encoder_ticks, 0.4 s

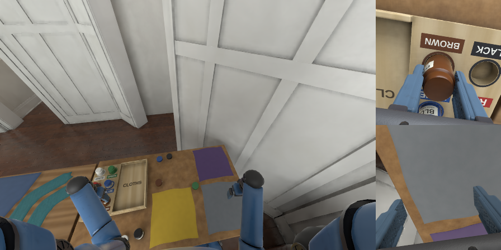R joints 16 -14 128 0 -113 -16, 336 -286 116, 0 0 -100, 0 100 0, 94. L joints 45 2 104 1 -106 -37, 352 472 74, 0 0 -100, -13 99 0, 41. Torso joints 725. Base. Camera 132 -3 875, 71 -3 -71, -4 -100 0
2233,1887,3504,2050,761,1864,94,2558,2072,3232,2055,842,1625,41,725,0,0,2048

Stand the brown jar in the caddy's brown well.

2233,1887,3504,2050,761,1864,94,2556,2069,3214,2055,863,1627,35,725,0,0,2048
